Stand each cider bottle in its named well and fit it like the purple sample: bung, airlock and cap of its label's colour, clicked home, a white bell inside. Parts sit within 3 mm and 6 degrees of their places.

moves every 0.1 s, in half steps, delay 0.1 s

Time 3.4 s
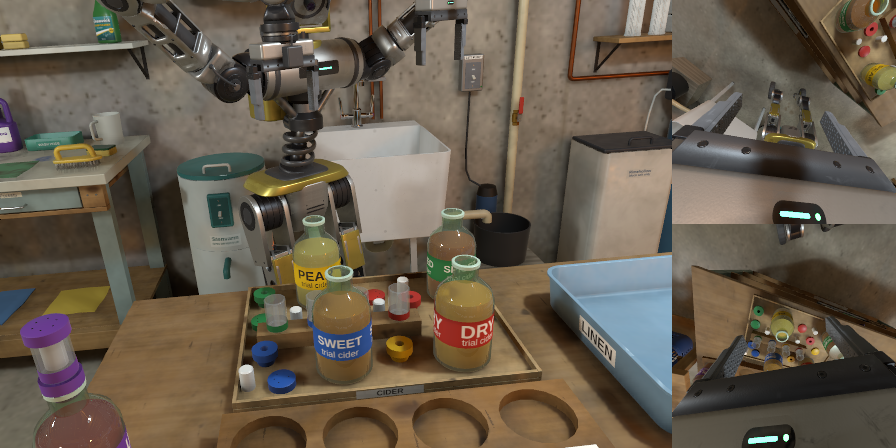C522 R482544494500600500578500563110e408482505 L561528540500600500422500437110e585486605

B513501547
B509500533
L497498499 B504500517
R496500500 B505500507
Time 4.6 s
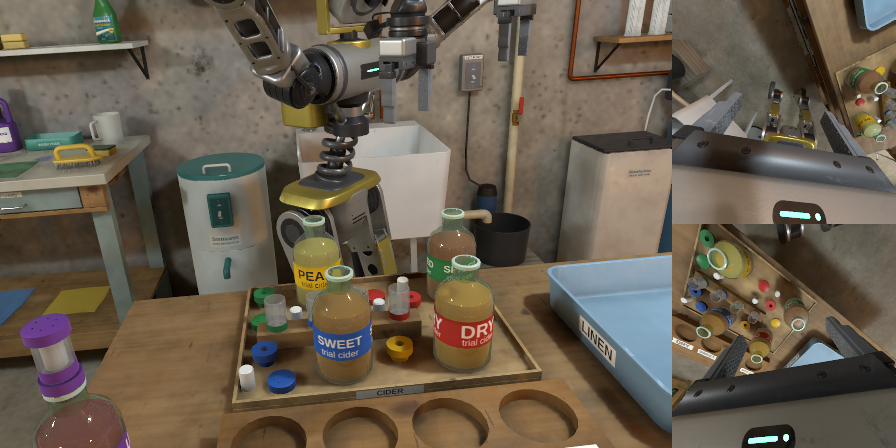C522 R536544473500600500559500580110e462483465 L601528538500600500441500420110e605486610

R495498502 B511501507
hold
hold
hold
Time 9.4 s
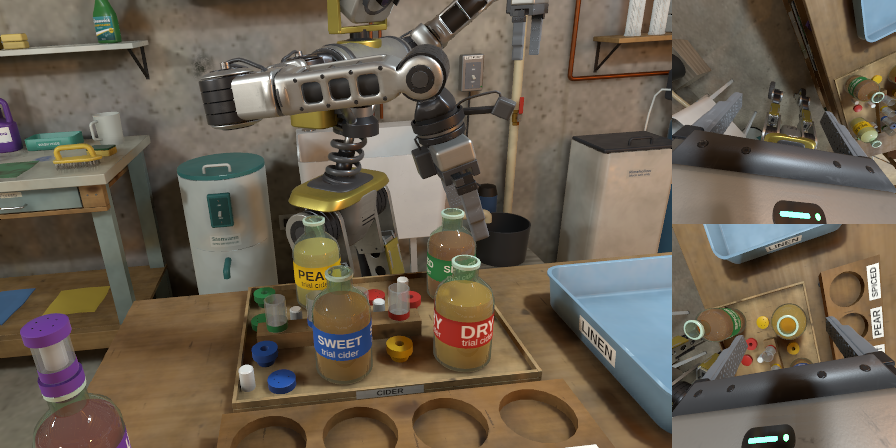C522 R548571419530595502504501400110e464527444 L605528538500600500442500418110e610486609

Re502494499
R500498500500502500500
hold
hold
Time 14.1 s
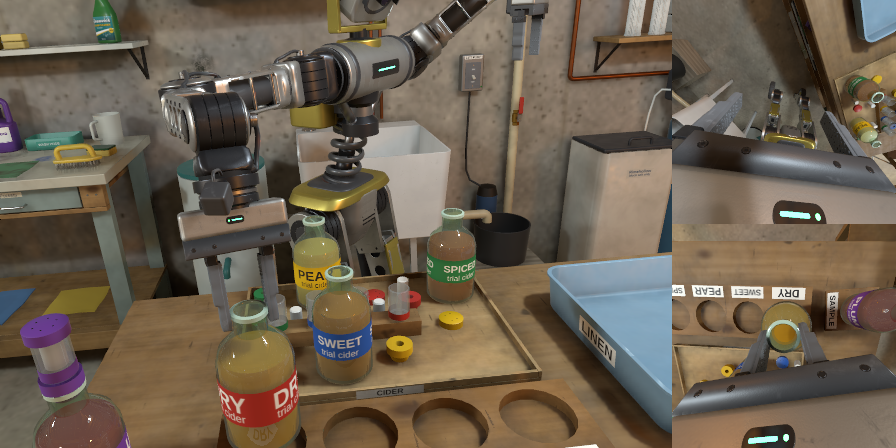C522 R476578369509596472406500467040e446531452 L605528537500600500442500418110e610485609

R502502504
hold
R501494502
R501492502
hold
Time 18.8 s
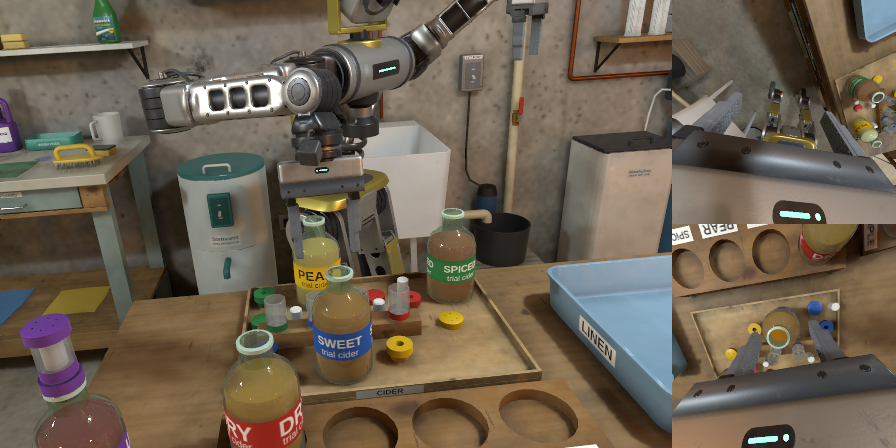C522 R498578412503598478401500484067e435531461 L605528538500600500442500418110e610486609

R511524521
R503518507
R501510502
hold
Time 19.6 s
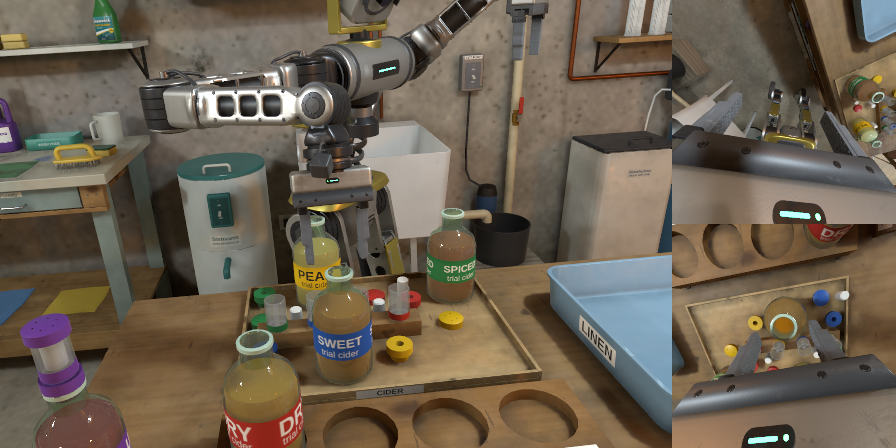C522 R500583416503598479401500485067e435531461 L605528538500600500442500418110e610486609

R502542495
R499534498
R500520500502500499500
R500508500
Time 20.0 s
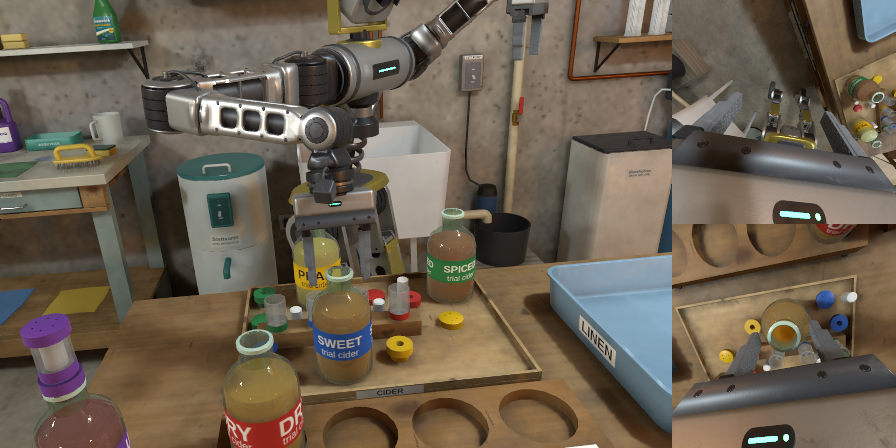C522 R500592415503598480401500485067e435531460 L605528538500600500442500418110e610486609

R500504500
hold
hold
R500498500500500500460
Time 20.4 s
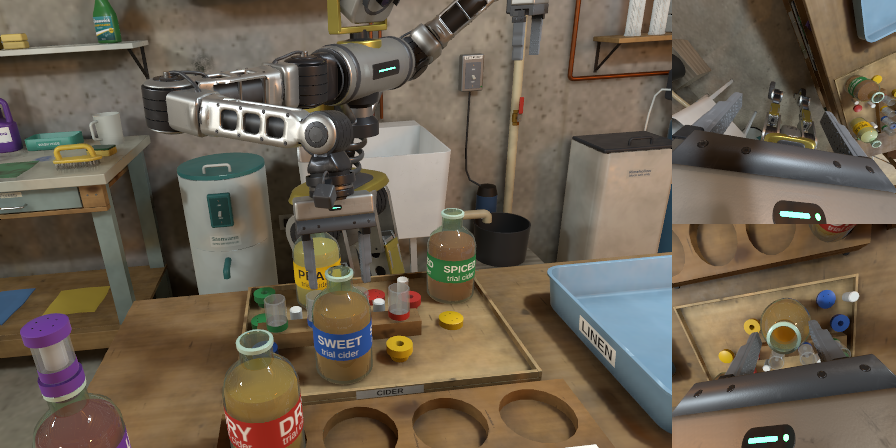C522 R500592415503598480401500485067e436531460 L605528538500600500442500418110e610486609

R500498500500500500460
R500500500500500500480
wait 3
R500482500
R500462496
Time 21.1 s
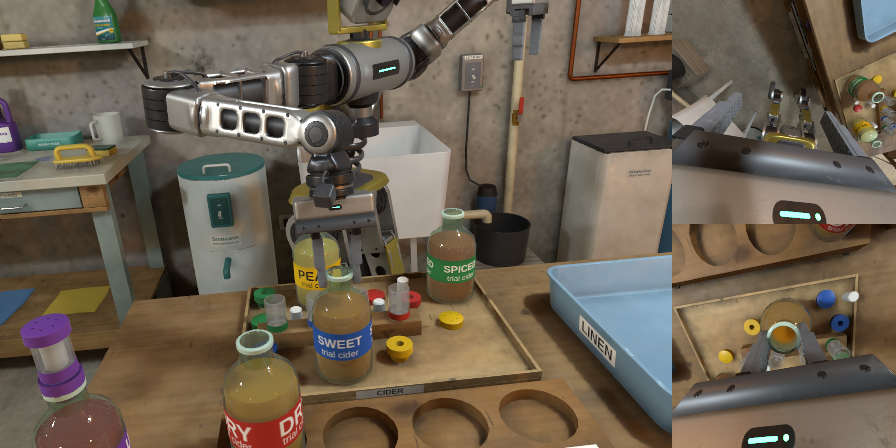C522 R500592415503598480401500485039e436531460 L605528538500600500442500418110e610486609

R504440479
R507428460
R507434436497502499500
R509450415
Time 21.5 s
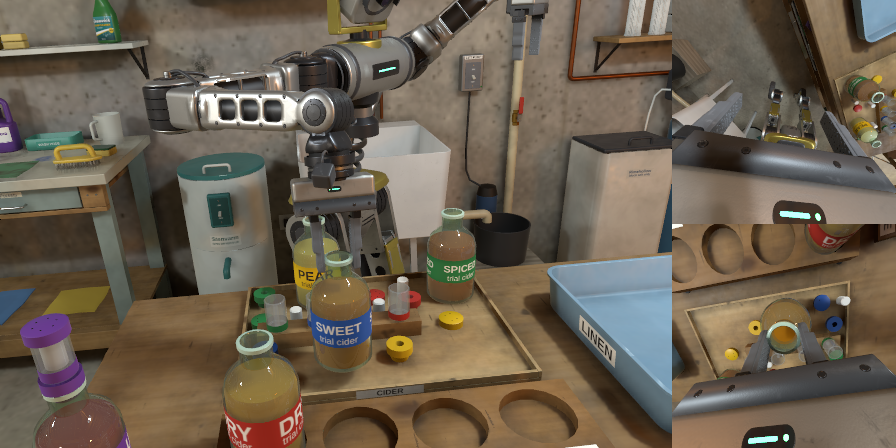C522 R501582410503598482401500485039e438531458 L605528538500600500442500418110e610486609

R509464406
R510472404497502499500
R509478406e565494463
R509486411e569490468
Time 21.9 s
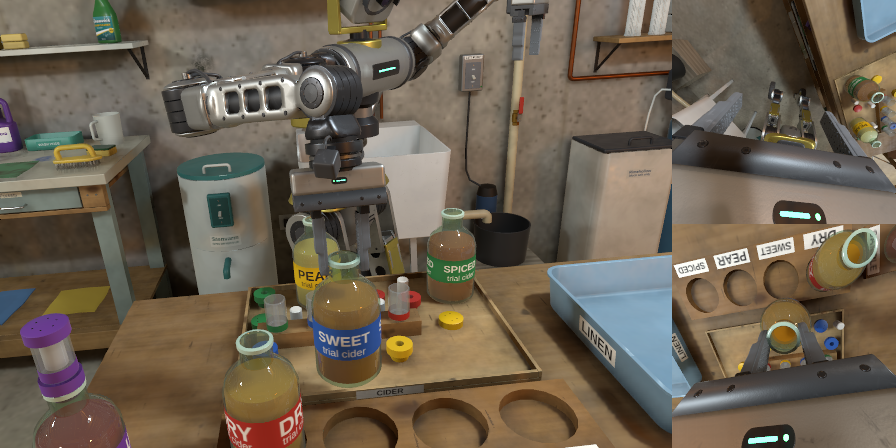C522 R503575390503598481401500487039e449531450 L605528537500600500442500418110e610486609

R508494422e565492474
R507502440e557492480
R504512465498502501500
R503518486
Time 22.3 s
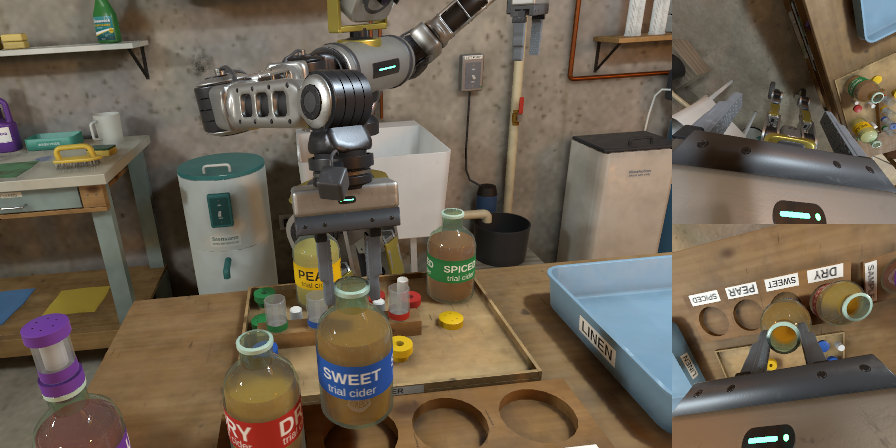C522 R504575373503598481401500487039e463529444 L605528537500600500442500418110e610485609

R499516498
R500506500
R501500502
hold
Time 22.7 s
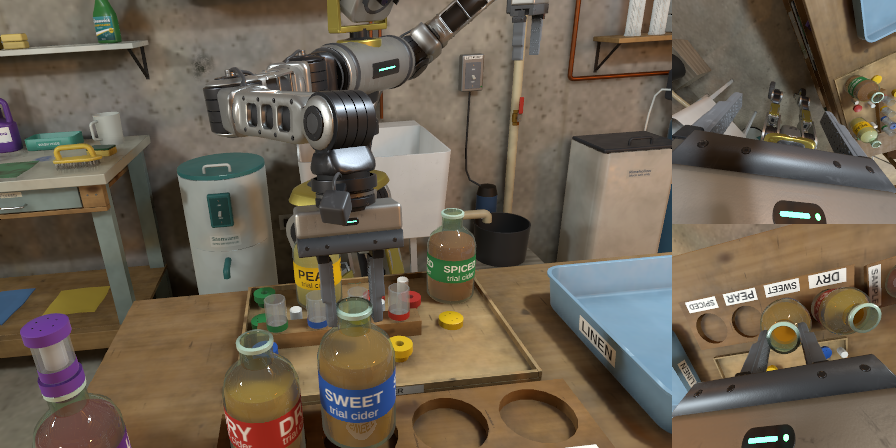C522 R505580371502598480401500488039e465530443 L605528537500600500442500418110e610485609

hold
hold
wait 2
R500490504
hold
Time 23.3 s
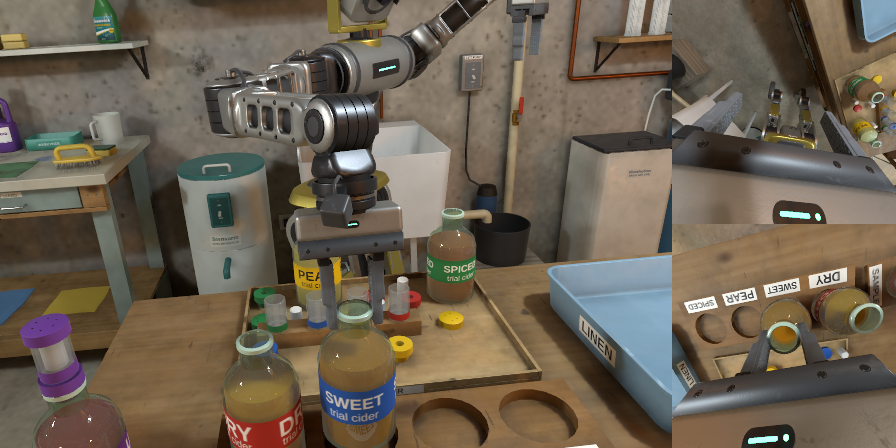C522 R505580371502598480401500488039e465530443 L605528537500600500442500418110e610485609

hold
R501490502
hold
R502492504
R502500504
R502508504
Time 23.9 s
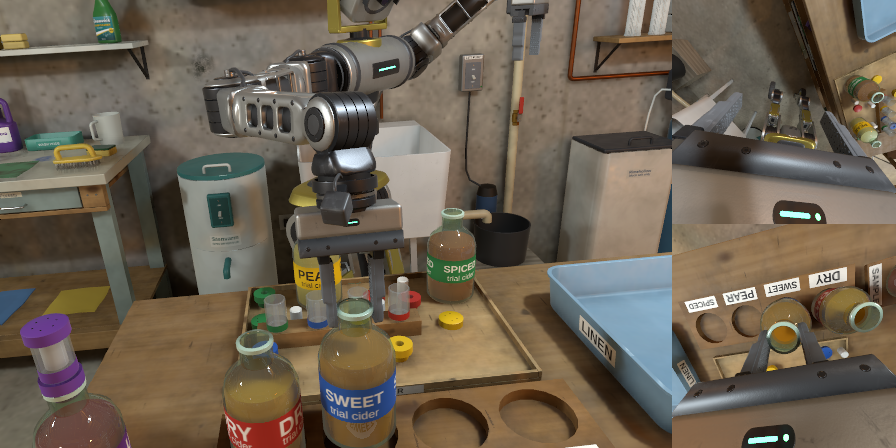C522 R505580371503598480401500488039e465530443 L605528537500600500442500418110e610485609

R500510504
R500510504
R499512503
R501514502
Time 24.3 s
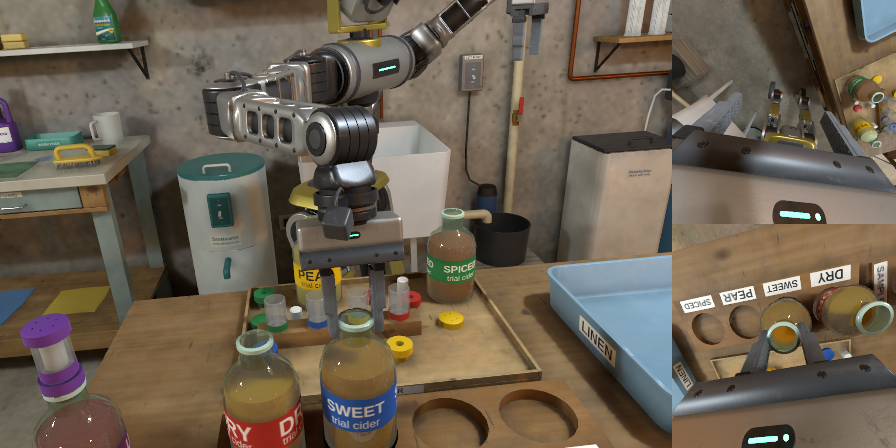C522 R505585371503598480401500488039e464531443 L605528537500600500442500418110e610485609

R500512500
R501506502
R499498503
hold
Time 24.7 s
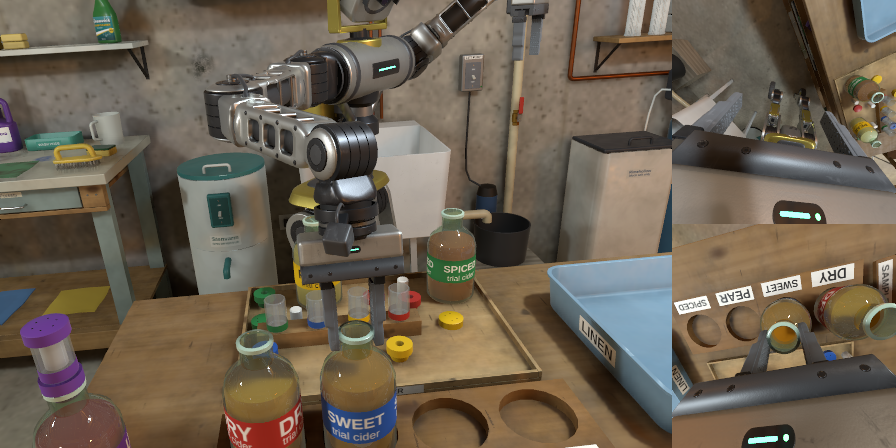C522 R505588371502598480401500488039e465532443 L605528538500600500442500418110e610485609

hold
R501492502
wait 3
R501498502500500500525
hold
hold
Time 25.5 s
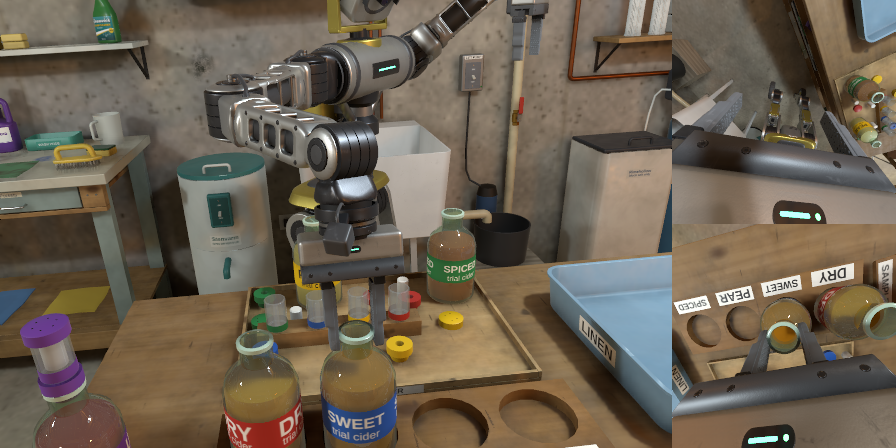C522 R505588371503598480401500488042e465532443 L605528538500600500442500418110e610485609

hold
hold
R497488503
R497470512
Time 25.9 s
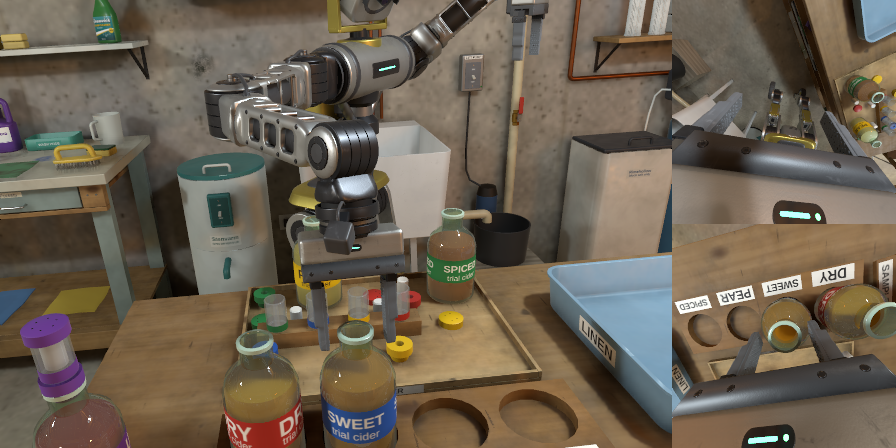C522 R505588371503598480401500488064e465532443 L605528538500600500442500418110e610485609

R501462537499498498500
R506462563
R516468582497496499500
R525478596496492500500
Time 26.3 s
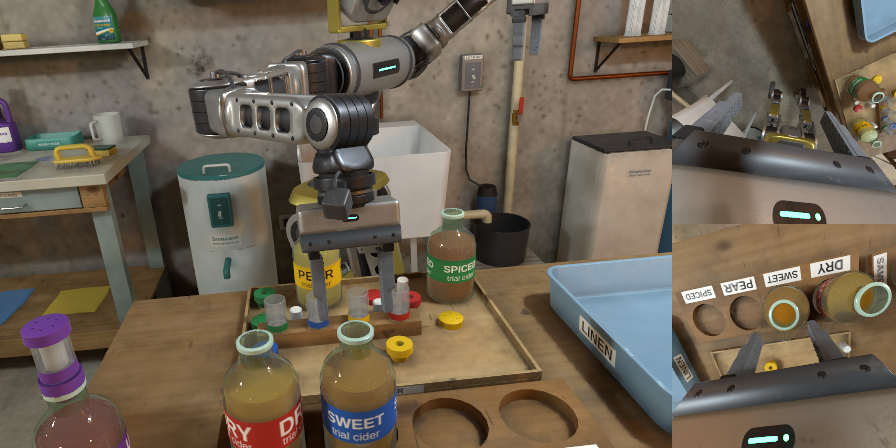C522 R505580379504598479401501487064e457530446 L605528538500600500442500418110e610485609

R531486600496490500500
R534490598496490500500
R539494599496492500500
R543496599495492498500
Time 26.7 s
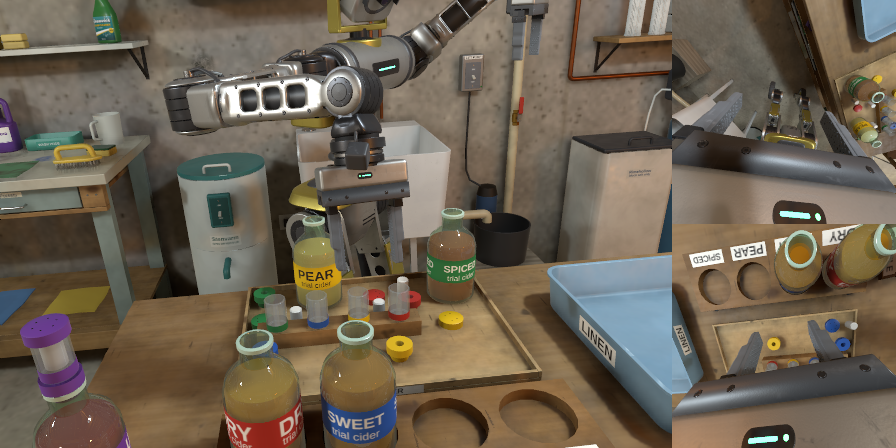C522 R512576400505597475402500480064e447530451 L605528538500600500442500418110e610485609

R544498596495490498500
R546500596496490500500
R550502594496490500500
R553502592495490498500
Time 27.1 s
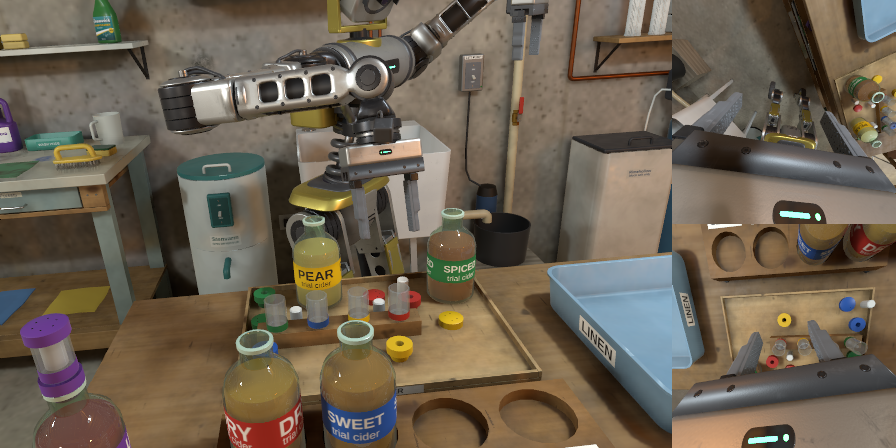C522 R521575422508595471403500474064e446530452 L605528538500600500442500418110e610485609

R555502592495490498500
R557504591495490498500
R560504587495490498500e573494466 Le500500500
R561506585495490498500e586490467
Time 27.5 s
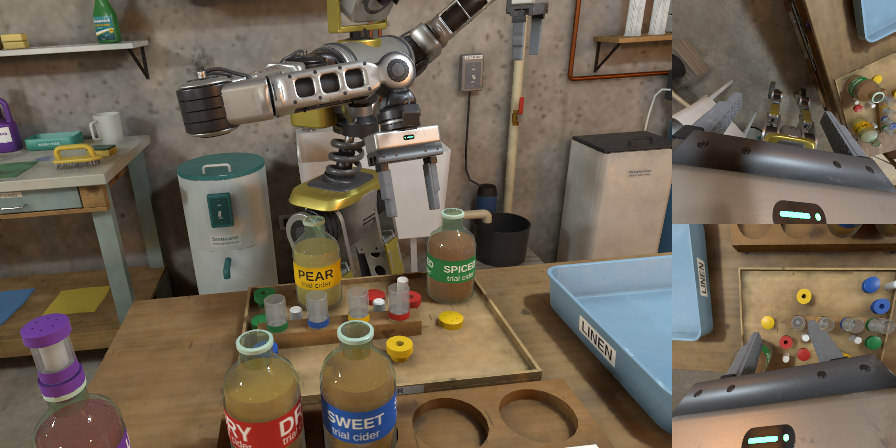C522 R533576442512594467406500467064e456531447 L605528538500600500442500418110e610485609

R564508581495492498500
R562512578497494499500
R558514562499496498500
R548514545
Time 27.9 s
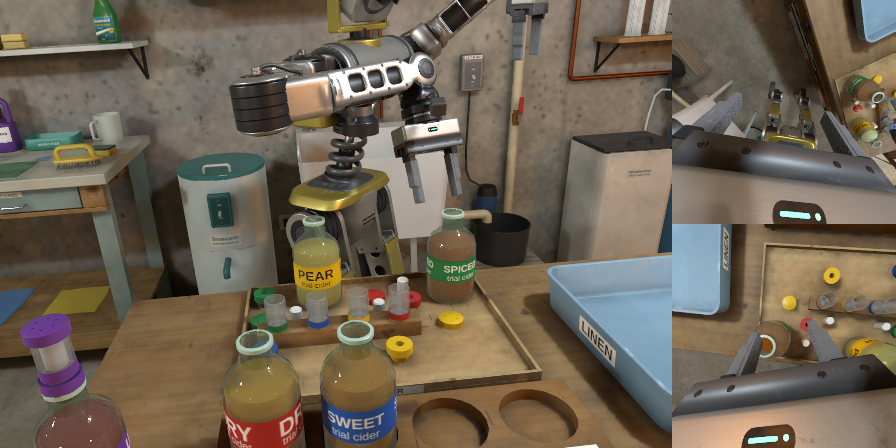C522 R546578461515592464408499461064e478530440 L605528538500600500442500418110e610485609

R530516524
R515518509
R505514502
R500508500
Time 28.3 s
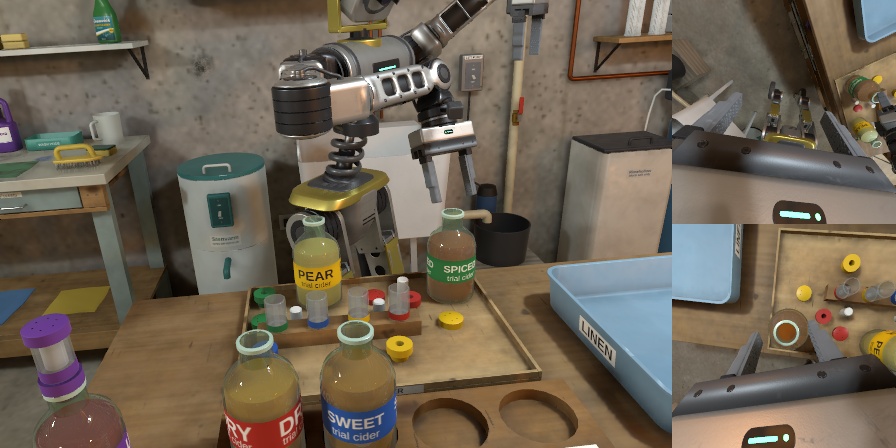C522 R554581467516592464408500460064e490532440 L605528538500600500442500418110e610485609

hold
hold
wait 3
R499502498
hold
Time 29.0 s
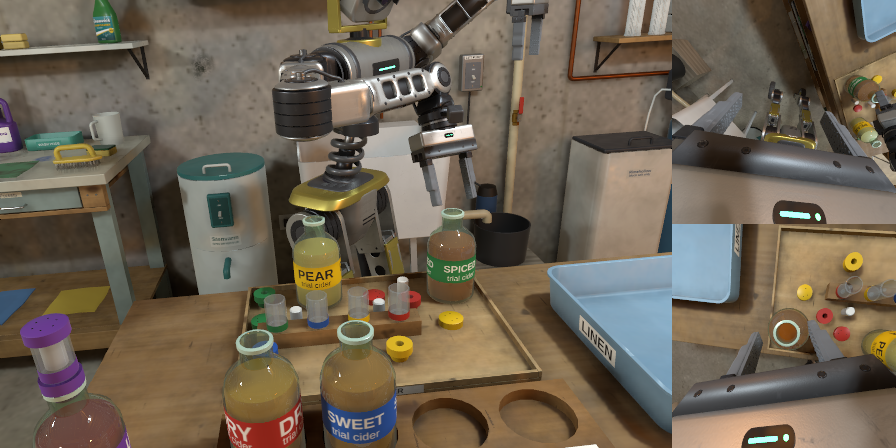C522 R554582467516592464408500460064e490532440 L605528538500600500442500418110e610485609

hold
hold
R498520501
R498540501
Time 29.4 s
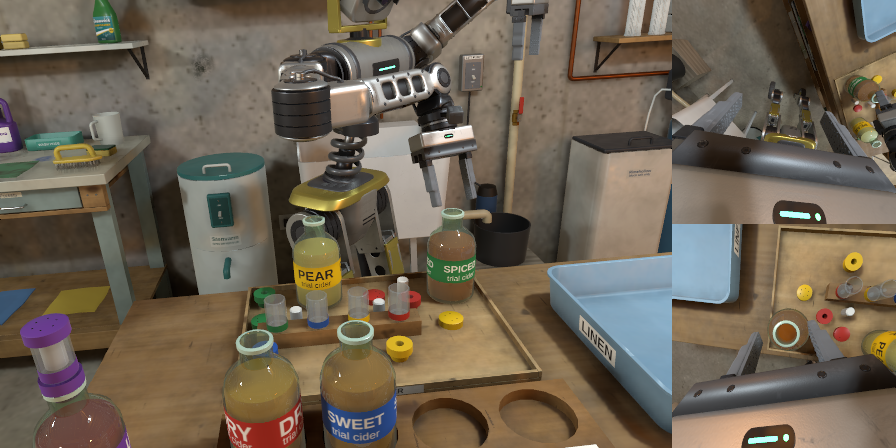C522 R554583467516592464408500460064e490532440 L605528538500600500442500418110e610485609

R497542499
R499532498
R500520500
R501510502
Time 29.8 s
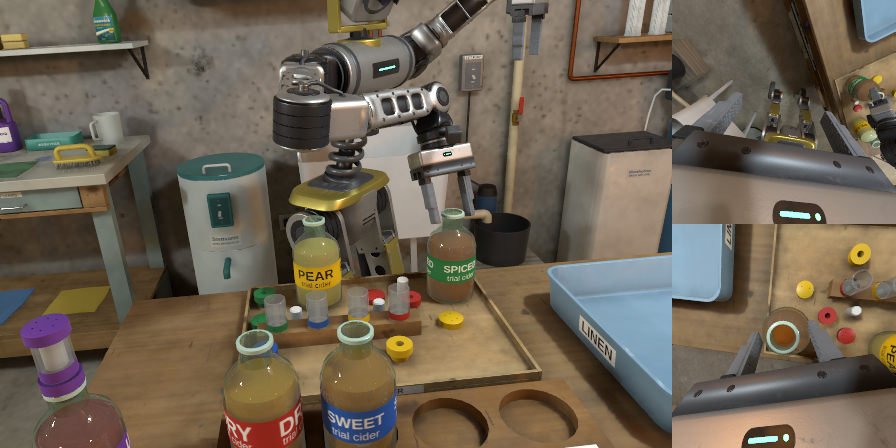C522 R553591467516592464408500460064e489536440 L605528538500600500442500418110e610485609

hold
R500500500
R500500500500500500461
hold
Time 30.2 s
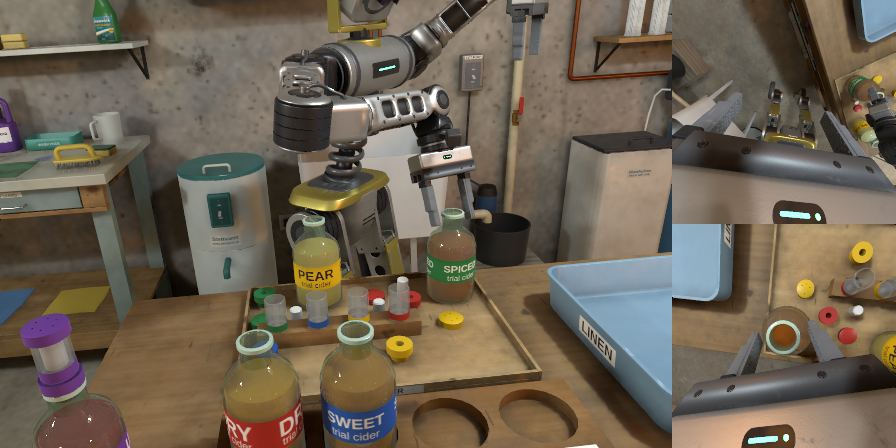C522 R553592467516592464408500460061e490537440 L605528538500600500442500418110e610485609

hold
hold
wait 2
R498480496e495482498
R500460489
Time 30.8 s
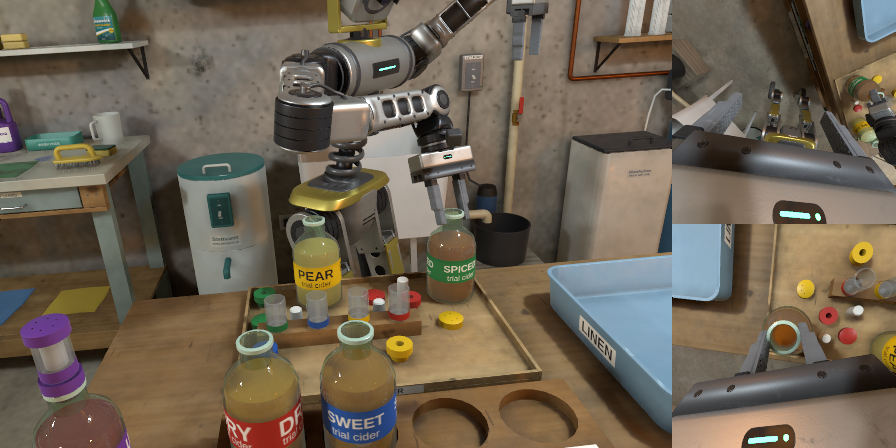C522 R553592467516592464408500460040e490537440 L605528538500600500442500418110e610485609

R506442465
R507436440
R508446414497498499500
R509460400497496499500
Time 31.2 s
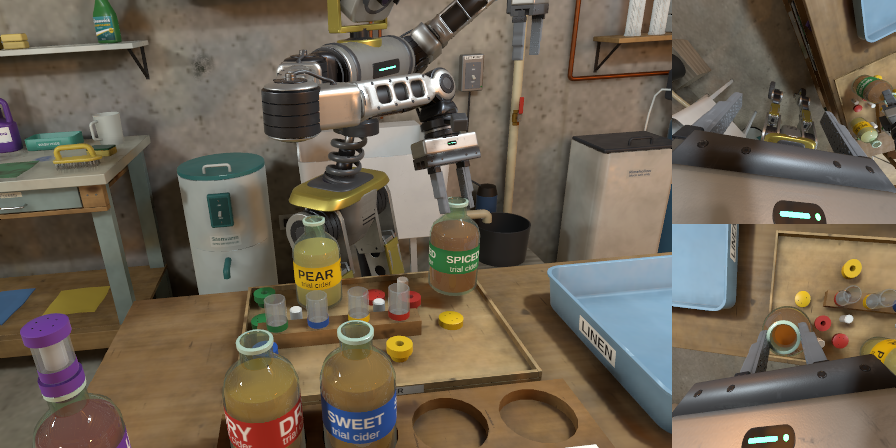C522 R554583460515592465408500460040e485532440 L605528538500600500442500418110e610485609

R509470396497496499500
R509474396499496498500
R510476393
R510480393497496499500
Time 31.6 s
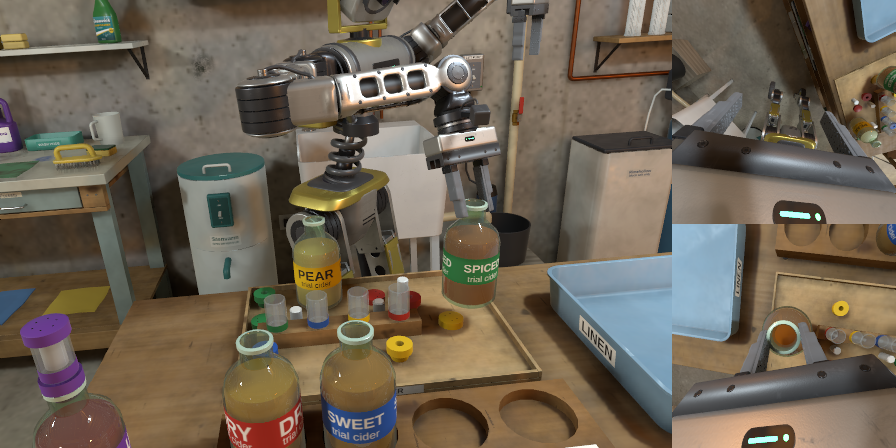C522 R556577437516592465410500457040e477530441 L605528538500600500442500418110e610485609

R510482393497496499500
R511482395497496499500e511492500
R513484394e521492497
R513486394499496498500e533496496
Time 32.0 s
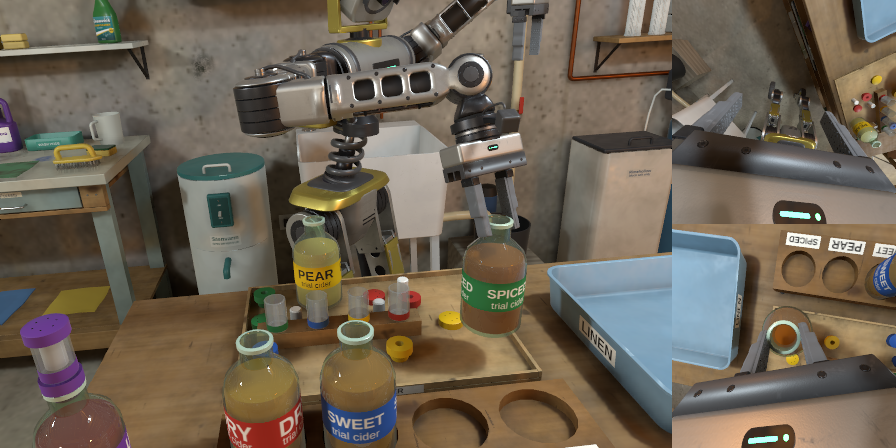C522 R558575412517592465411500455040e477530440 L605528538500600500442500418110e610485609

R511490395e541500495
R512490397497498499500e551498497 Le501496502
R510494408497498499500e555494500
R510500424
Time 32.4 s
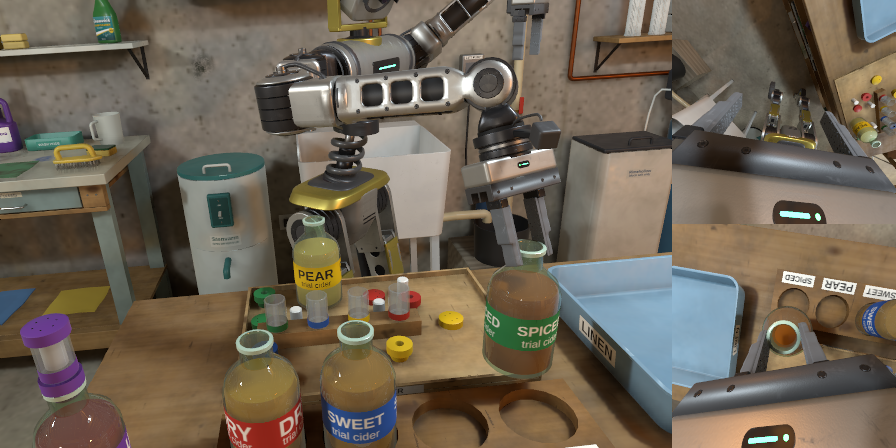C522 R560574388518592466412500453040e486529440 L605528537500600500442500418110e610485609

R508506448
R506512473
R505514491
R504508500
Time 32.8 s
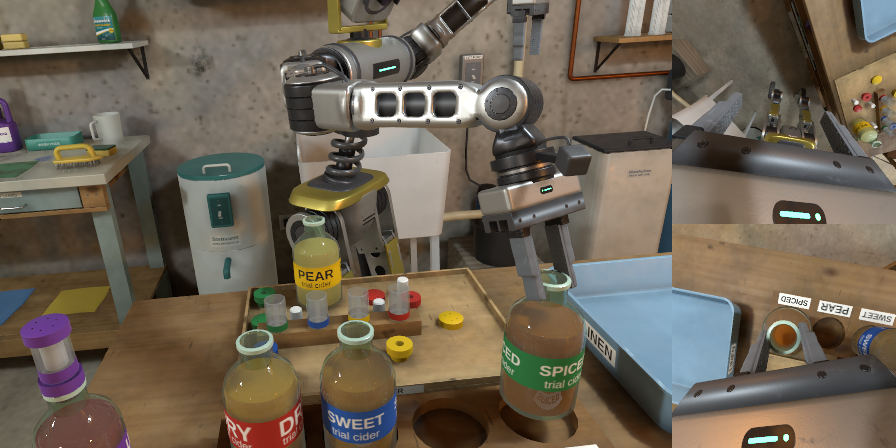C522 R561578376518592466412500453040e495530440 L605528537500600500442500418110e610485609

R502502504
hold
R499492503
hold
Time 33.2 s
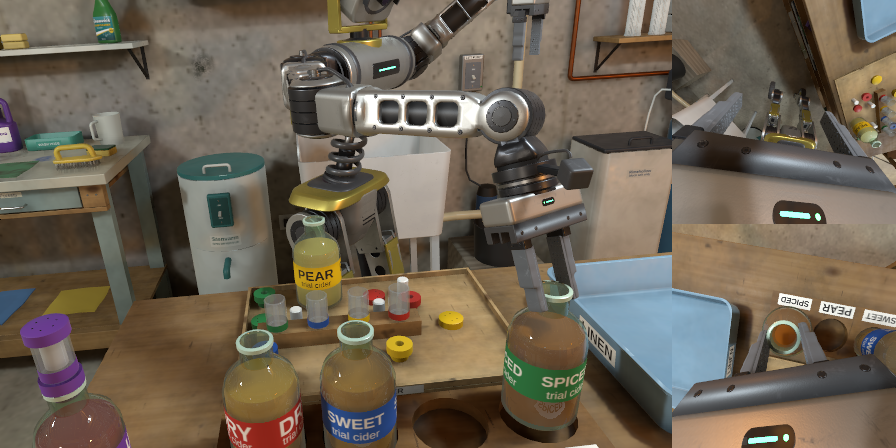C522 R562580375518592466412500453040e496531440 L605528537500600500442500418110e610485609

hold
hold
hold
R500490504
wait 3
R501498502497500499500
R501506502
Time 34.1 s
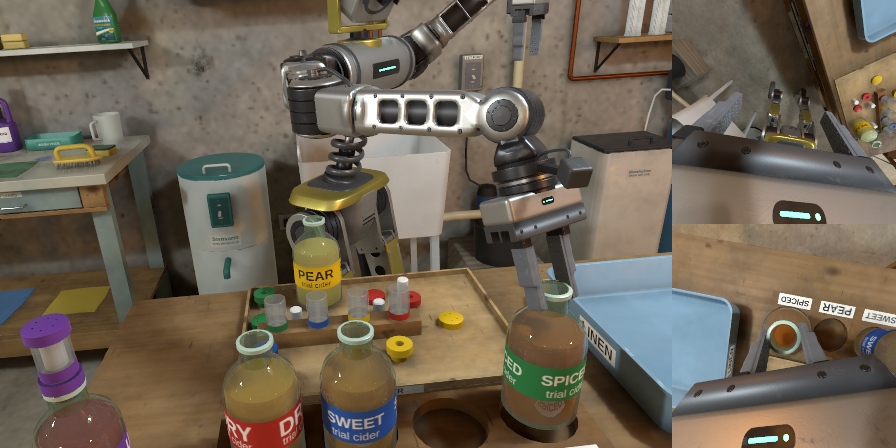C522 R562580376518592466412500453040e496531440 L605528537500600500442500418110e610485609

R499510503
R499510503
R499512503
R499514503
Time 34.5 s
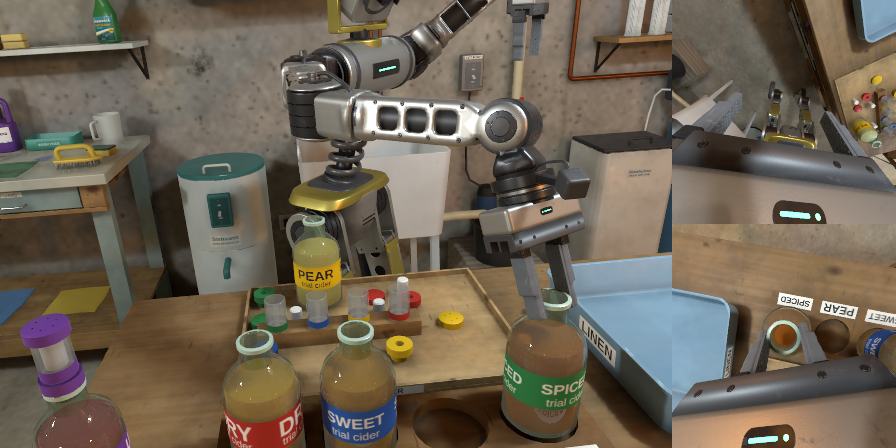C522 R562584376519592465412500453040e495533440 L605528537500600500442500418110e610485609

R499510503
R499506503
R501500502
hold
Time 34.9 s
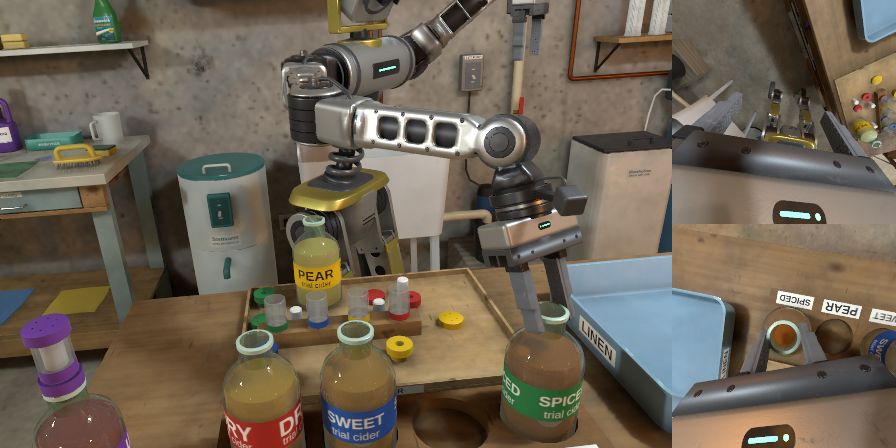C522 R562588376519592465412500453040e495534440 L605528537500600500442500418110e610485609

hold
hold
R499494503
hold
hold
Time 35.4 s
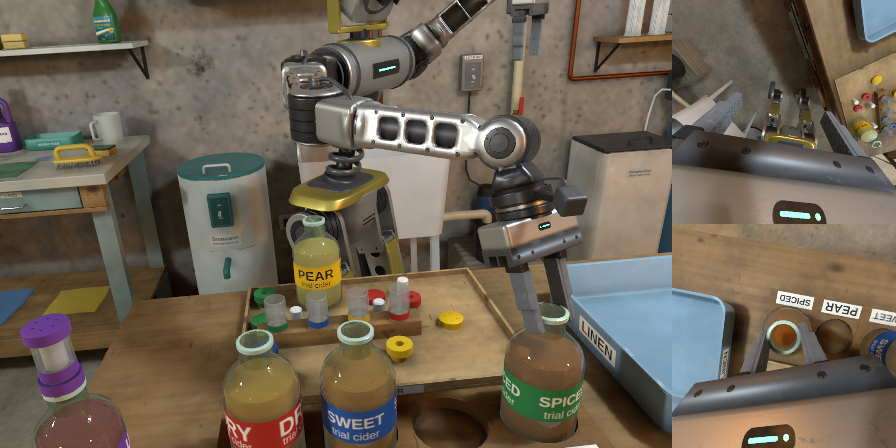C522 R562588376519592465412500453040e495534440 L605528538500600500442500418110e610485609

hold
R499492503
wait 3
R500498500500500500524
hold
hold
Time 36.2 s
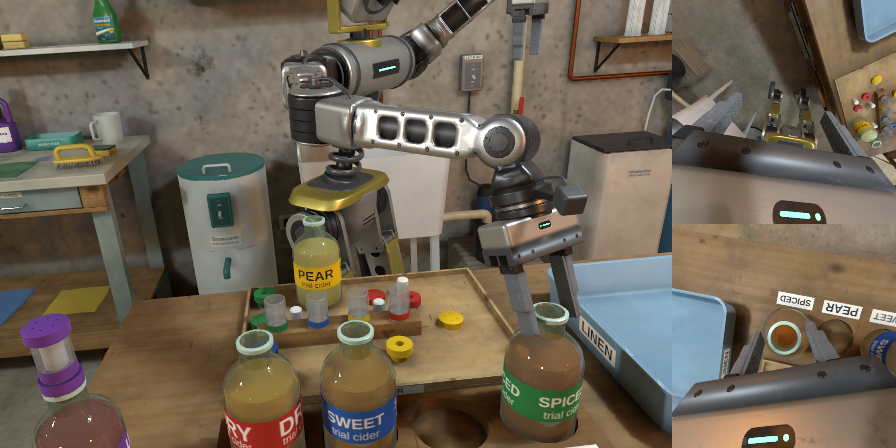C522 R562587376519592465412500453064e496534440 L605528538500600500442500418110e610485609

R498504501
R498500501
R495482504
R490464513500496500500
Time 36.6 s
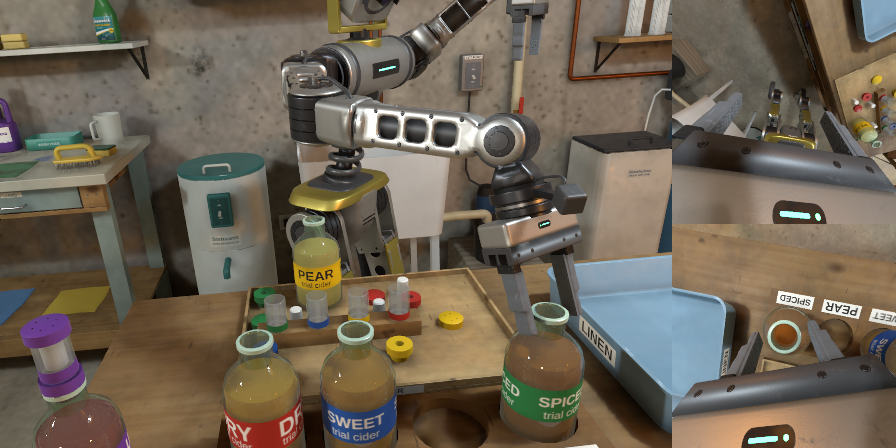C522 R562587376519592465412500453064e495534440 L605528538500600500442500418110e610485609

R474460535500490500503
R457464556500480500500
R443472575501462502500
R437482584503448501500
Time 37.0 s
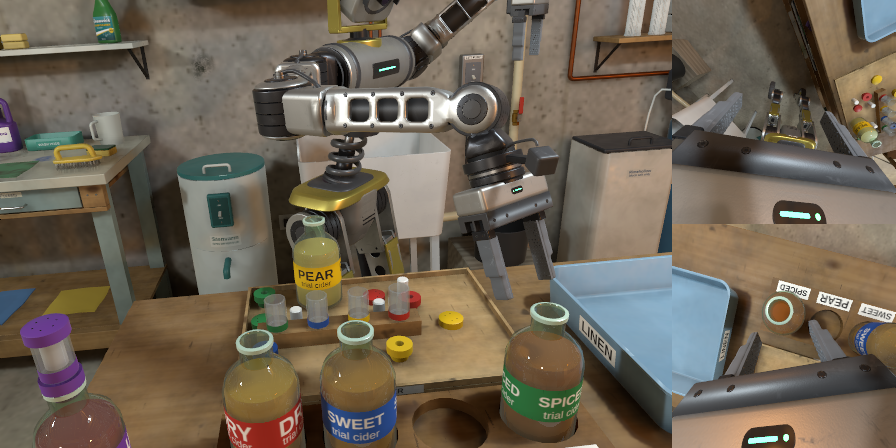C522 R555578385523592467418500442067e483531440 L605528538500600500442500418110e610485609

R439488586502442499500
R444494581502438499500
R446496580501436502500
R444498581501438502500
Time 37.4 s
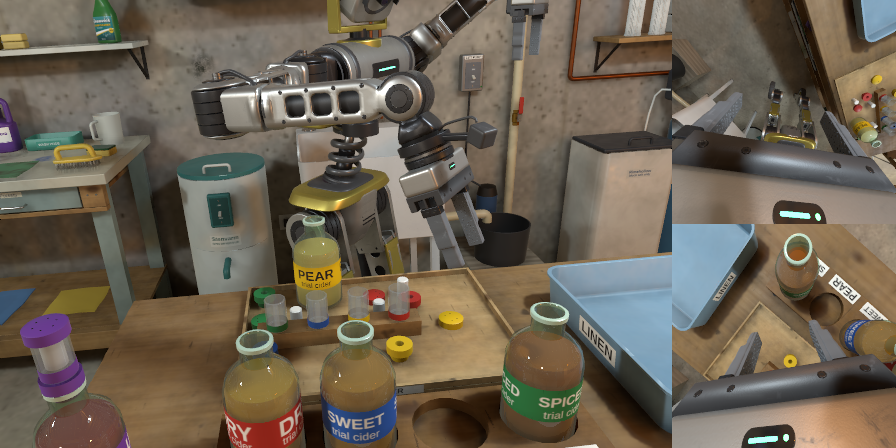C522 R542576403535592480451500413067e460531445 L605528538500600500442500418110e610485609

R443498579503438501500
R441498580503436501500
R441500580501436502500
R441502580500438500500
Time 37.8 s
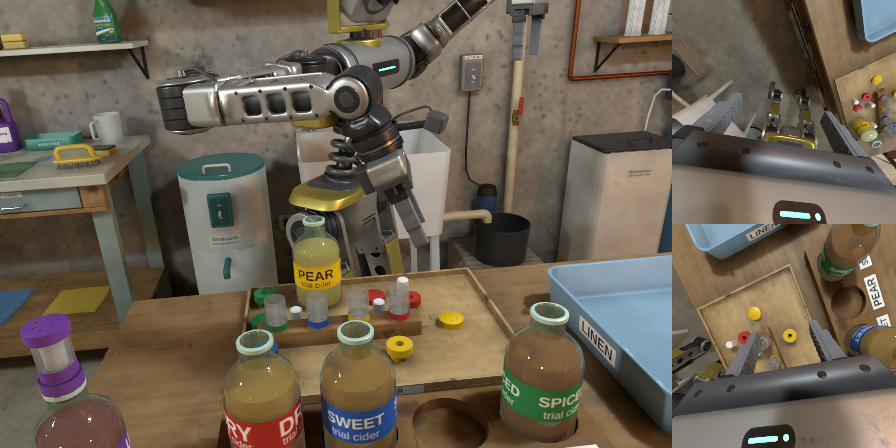C522 R529575421539592498496499400067e445530453 L605528538500600500442500418110e610485609

R441502580502438499500e450502541
R439504581503438501500e456506539
R439504581501438502500e461506541
R437504580501438502500
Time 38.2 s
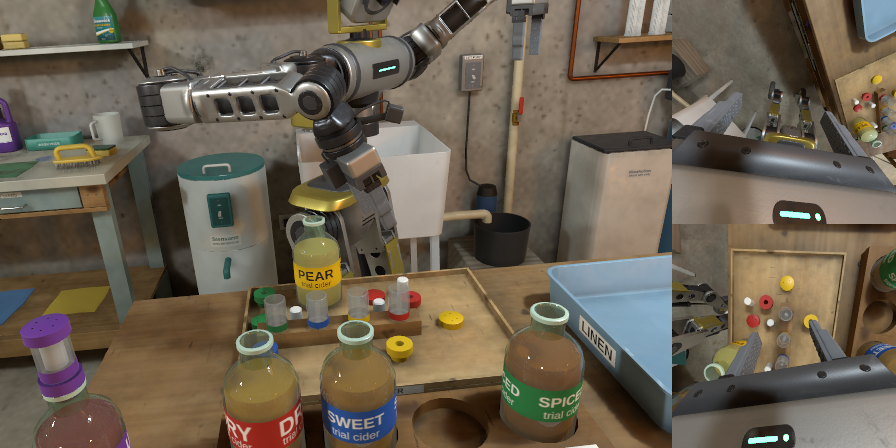C522 R515576438536592515542499409067e433530462 L605528538500600500442500418110e610486609

R435506581503436501500
R435506581503438501500
R431510582501446502500e463502555
R431512582500458500500e461506565
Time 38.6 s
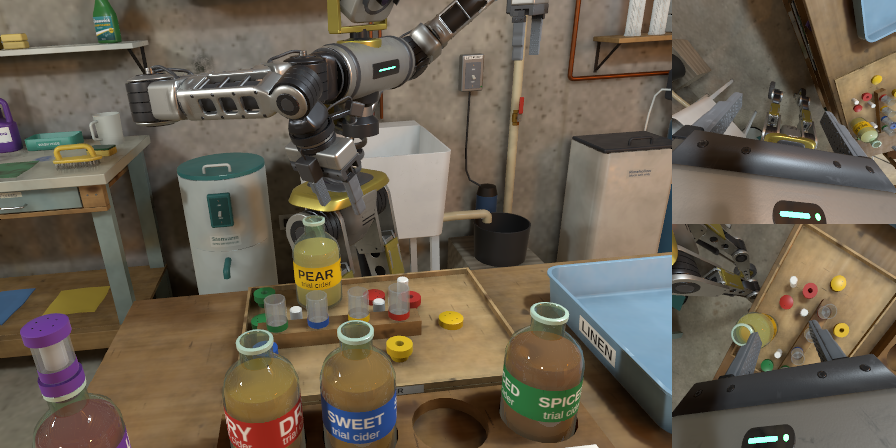C522 R501577456525592529578499437067e425530472 L605528538500600500442500418110e610486609

R443512569502474499500e465504565
R461514550503486501500e475500552
R477518527e487500530
R491518510
